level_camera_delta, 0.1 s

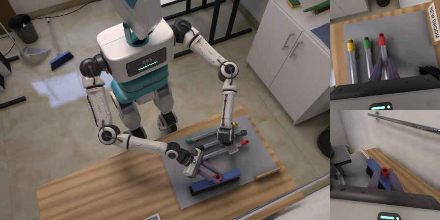R 218 1172 303, 82 45 -36, -40 0 -91, 29. L 328 1277 493, 32 94 12, 35 0 -94, 20. Base. Camera 1309, -2 87 50, 100 3 0

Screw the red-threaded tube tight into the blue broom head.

R500464500500500500471 L500470508499500503480 B500500500
